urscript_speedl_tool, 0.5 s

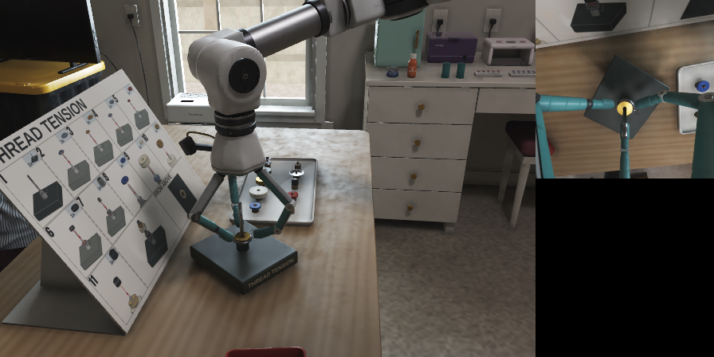R -56 462 677, 0 100 0, 74 0 68, 38, tips 0 -25 167, 22 13 167, -22 13 168. Base. Camera 494, -1 45 89, 100 3 0

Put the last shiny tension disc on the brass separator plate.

speedl(in_tool([0.013, 0.024, -0.132, 0.00, 0.00, 0.00]), a=5)
rq_move(199)
set_thumb([0.000, 0.000, 0.000])
set_index([0.000, 0.000, 0.000])
set_middle([0.000, 0.000, 0.000])
set_base([0.000, 0.000, 0.000])
